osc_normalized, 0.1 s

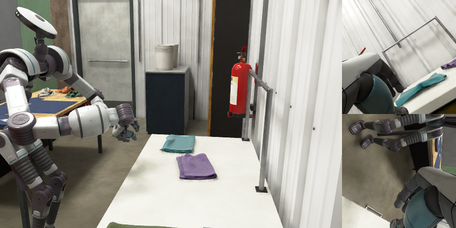R 690 -194 937, 39 68 -62, -92 31 -24, 25, tips 22 36 153, 30 81 154, 6 81 155. L 622 132 863, 77 -3 -64, -64 2 -77, 32, tips 21 -32 153, 30 -84 155, 6 -85 154. Base. Camera 1114 -1736 1502, -13 96 -26, 99 13 0

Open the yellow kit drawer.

[0.000, 0.000, 0.000, 0.000, 0.000, 0.000, 0.58, 0.000, 0.000, 0.000, 0.000, 0.000, 0.000, 0.000, 0.000, 0.000, -0.010, -0.035, -0.052, -0.004, -0.058, -0.003, 0.46, 0.000, 0.000, 0.000, 0.000, 0.000, 0.000, 0.000, 0.000, 0.000, 0.000, 0.000, 0.000]
